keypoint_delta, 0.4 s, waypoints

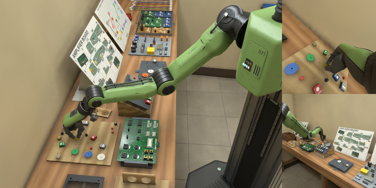R -293 860 763, 1 100 0, -100 1 -7, 0, tips 15 37 124, 17 58 126, 7 44 64, -10 42 57. Base. Camera 894, -1 64 77, 100 2 0

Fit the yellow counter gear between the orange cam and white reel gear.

R503446507500499500500499501t502514495i501487495m500500498r500500499 B500500500
